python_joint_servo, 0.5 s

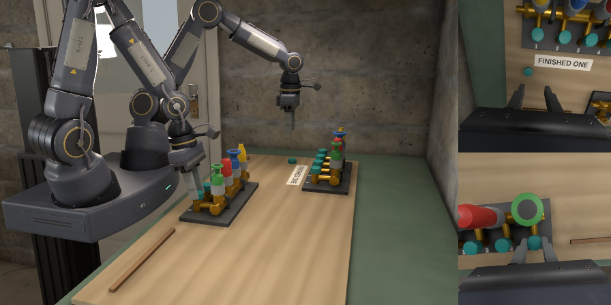R joints -73 37 -41 132 1 20 34, 317 -47 76, 21 0 -98, 1 -100 0, 29. L joints 1 28 -31 86 -4 60 -26, 461 430 144, 0 0 -100, 1 -100 0, 40. Torso joints 511. Base. Camera 715 -909 447, -32 91 -27, 94 33 -3
right.servo_j([-1.267, 0.652, -0.715, 2.305, 0.023, 0.355, 0.589])
right.gripper.move(0.029)
left.servo_j([0.021, 0.483, -0.548, 1.497, -0.072, 1.054, -0.454])
left.gripper.move(0.040)
torso.move(0.511)
base.move(0.000, 0.000, 0.000)

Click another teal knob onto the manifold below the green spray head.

right.servo_j([-1.217, 0.698, -0.674, 2.312, 0.039, 0.294, 0.577])
right.gripper.move(0.001)
left.servo_j([0.021, 0.485, -0.547, 1.492, -0.072, 1.058, -0.453])
torso.move(0.510)
